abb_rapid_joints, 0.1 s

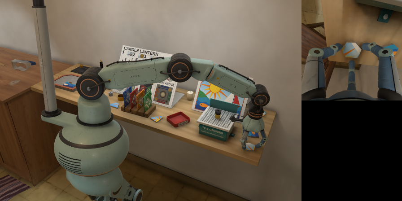R joints 71 70 43 8 65 -47, 207 -658 27, 0 0 -100, 90 -44 0, 58, tips 0 -37 146, 32 18 147, -32 18 147. Torso joints 285. Base. Camera -883 -683 848, 78 37 -51, 42 -91 -2
MoveAbsJ [70.6,69.7,43.1,7.8,65.0,-47.5], vmax, fine, tool0;
g_MoveTo 57.6;
Set_thumb [0.0,-36.5,146.5];
Set_index [32.3,18.3,146.6];
Set_middle [-31.9,18.3,146.8];
Set_torso [285.3];
Set_base [0.0,0.0,0.0];

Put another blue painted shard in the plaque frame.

MoveAbsJ [70.7,70.4,42.9,7.8,64.4,-47.1], vmax, fine, tool0;
g_MoveTo 34.6;
Set_thumb [0.0,-24.5,146.5];
Set_index [21.3,12.4,146.6];
Set_middle [-20.9,12.3,146.8];
